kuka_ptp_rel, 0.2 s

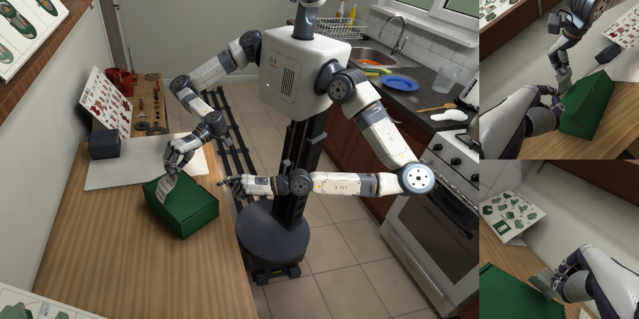R joints 55 26 -81 112 -13 -79 83, 590 -11 1022, 59 6 -81, 81 5 59, 0, tips 16 43 123, 21 53 125, 1 50 125, -11 45 119, -27 49 110. L joints 3 61 -35 125 26 -12 23, 461 153 965, 44 -39 -81, -60 54 -59, 0, tips 33 -78 94, 29 -110 122, 5 -40 64, -10 -38 59, -22 -37 54. Torso joints 780. Base. Camera 885 635 1654, -52 -57 -64, -77 64 5

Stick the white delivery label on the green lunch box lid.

R: PTP_REL {A1 -3.00, A2 0.71, A3 -3.38, A4 0.60, A5 -9.83, A6 -0.31, A7 4.19}
R: SET_thumb({thumb_x -1.2, thumb_y 0.7, thumb_z -0.8})
L: PTP_REL {A1 17.76, A2 2.72, A3 -14.42, A4 -4.03, A5 11.06, A6 -1.51, A7 -4.03}
